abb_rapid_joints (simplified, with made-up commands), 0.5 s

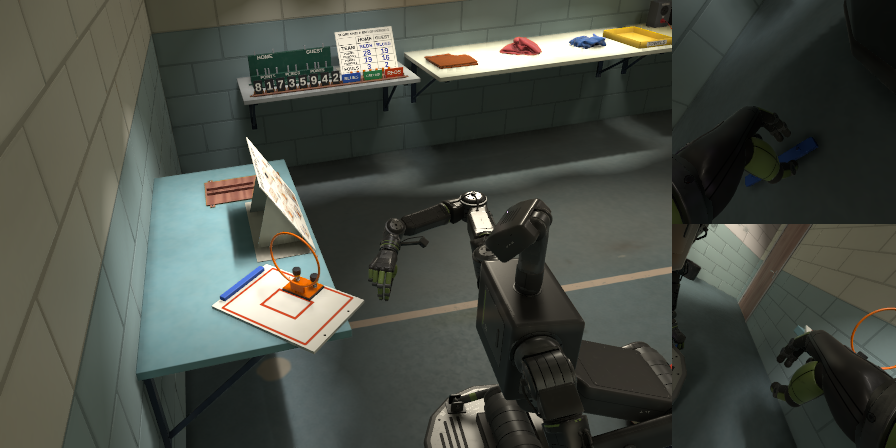R joints 77 99 -79 121 155 -50 -73, 340 -258 656, 17 50 -85, 31 79 53, 32, tips 15 23 124, 24 70 125, 6 70 125, -10 40 66, -21 39 59. L joints -14 45 -59 55 58 21 -4, 129 391 47, -6 1 -100, -97 25 6, 38, tips 15 -20 125, 24 -73 125, 6 -73 126, -10 -40 66, -21 -39 60. Torso joints 9. Base. Camera 503 1108 1724, -2 -86 -51, -100 6 -6
T_ROB_R: MoveAbsJ [77.0,99.2,-78.8,121.4,154.8,-49.6,-73.1], v10, fine, tool0;
T_ROB_R: g_MoveTo 31.6;
T_ROB_R: Set_thumb [15.0,23.3,124.0];
T_ROB_R: Set_index [23.8,69.6,125.5];
T_ROB_R: Set_middle [6.2,70.2,125.0];
T_ROB_R: Set_ring [-9.7,40.3,66.1];
T_ROB_R: Set_little [-21.0,38.7,59.3];
T_ROB_L: MoveAbsJ [-13.8,45.4,-58.8,54.7,57.8,21.3,-3.8], v10, fine, tool0;
T_ROB_L: g_MoveTo 37.9;
T_ROB_L: Set_thumb [14.6,-20.2,124.5];
T_ROB_L: Set_index [24.3,-72.8,125.1];
T_ROB_L: Set_middle [6.5,-73.3,125.6];
T_ROB_L: Set_ring [-9.8,-40.0,65.9];
T_ROB_L: Set_little [-21.4,-39.1,59.9];
Set_torso [9.5];
Set_base [0.0,0.0,0.0];

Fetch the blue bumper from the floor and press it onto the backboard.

T_ROB_R: MoveAbsJ [77.0,99.2,-78.8,121.4,154.8,-49.6,-73.2], v10, fine, tool0;
T_ROB_R: g_MoveTo 32.0;
T_ROB_R: Set_thumb [15.2,23.3,124.1];
T_ROB_R: Set_index [23.4,69.8,125.3];
T_ROB_R: Set_middle [6.2,70.1,125.0];
T_ROB_R: Set_ring [-9.7,40.4,66.3];
T_ROB_R: Set_little [-20.8,38.6,59.2];
T_ROB_L: MoveAbsJ [-6.8,36.8,-68.5,35.1,50.1,31.1,9.3], v200, fine, tool0;
T_ROB_L: g_MoveTo 38.2;
T_ROB_L: Set_thumb [14.6,-19.9,124.2];
T_ROB_L: Set_index [24.3,-73.0,125.1];
T_ROB_L: Set_middle [6.5,-73.5,125.2];
T_ROB_L: Set_little [-21.4,-39.6,59.2];
Set_base [0.0,-0.2,0.0];
